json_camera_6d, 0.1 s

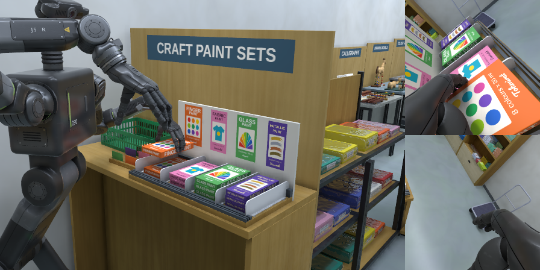R -139 -30 899, -2 96 26, 99 5 -13, 96, tips 15 -12 123, 21 106 124, 4 106 125, -13 107 122, -28 104 102. L -151 51 1666, -4 96 26, -76 -20 62, 96, tips 15 17 120, 21 -113 120, 4 -112 122, -12 -112 119, -29 -105 102. Base. Camera 613, 2 -97 -26
{"right": {"position": [-0.139, -0.030, 0.899], "rotation": [0.140, -0.257, 0.956, 0.990, 0.052, -0.131], "gripper": 0.096, "thumb": [0.015, -0.012, 0.123], "index": [0.021, 0.106, 0.124], "middle": [0.004, 0.106, 0.125], "ring": [-0.013, 0.107, 0.122], "little": [-0.028, 0.104, 0.102]}, "left": {"position": [-0.151, 0.051, 1.666], "rotation": [-0.649, 0.176, -0.740, -0.760, -0.199, 0.619], "gripper": 0.096, "thumb": [0.015, 0.017, 0.120], "index": [0.021, -0.113, 0.120], "middle": [0.004, -0.112, 0.122], "ring": [-0.012, -0.112, 0.119], "little": [-0.029, -0.105, 0.102]}, "base": [0.000, 0.000, 0.000]}

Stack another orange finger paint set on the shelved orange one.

{"right": {"position": [-0.140, -0.030, 0.899], "rotation": [0.140, -0.258, 0.956, 0.990, 0.053, -0.131], "gripper": 0.096, "thumb": [0.015, -0.012, 0.123], "index": [0.021, 0.106, 0.124], "middle": [0.004, 0.106, 0.125], "ring": [-0.013, 0.107, 0.122], "little": [-0.028, 0.104, 0.102]}, "left": {"position": [-0.140, 0.063, 1.658], "rotation": [-0.689, 0.168, -0.705, -0.724, -0.196, 0.661], "gripper": 0.096, "thumb": [0.013, 0.003, 0.123], "index": [0.021, -0.101, 0.124], "middle": [0.005, -0.107, 0.123], "ring": [-0.012, -0.106, 0.121], "little": [-0.029, -0.105, 0.102]}, "base": [0.000, 0.000, 0.000]}
